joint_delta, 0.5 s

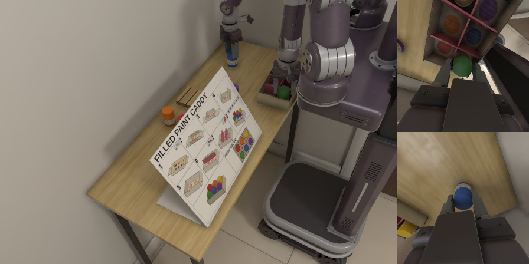R joints -5 66 2 81 0 31 -59, 530 -148 67, -1 0 -100, 90 -43 -1, 43. L joints -50 22 56 100 -5 2 -16, 234 -18 70, 0 0 -100, -94 -33 0, 52. Torso joints 775. Base. Camera -81 922 969, 41 -51 -75, -84 -53 -10

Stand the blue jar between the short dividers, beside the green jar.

R500441523512501524499490 L512483436564528517465499 B500500500
